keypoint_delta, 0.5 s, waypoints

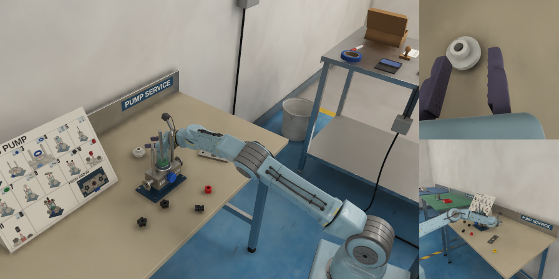R -182 913 1223, -88 35 32, 34 0 94, 41. Base. Camera 1752, 3 59 80, 100 -5 0

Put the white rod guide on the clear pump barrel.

R471503482499499499499500499
